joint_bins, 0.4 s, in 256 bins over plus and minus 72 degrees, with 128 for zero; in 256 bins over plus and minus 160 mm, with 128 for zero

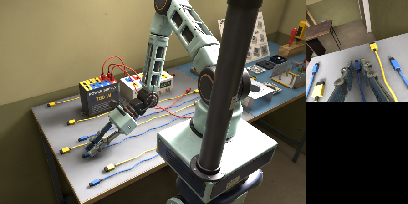R joints 12 62 19 130 96 44 -14, 332 283 28, -1 87 -50, 100 1 0, 22. Torso joints 440. Base. Camera -370 523 717, 67 -49 -55, -56 -82 4

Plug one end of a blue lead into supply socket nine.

128 131 128 126 129 128 126 40 128 128 128 128
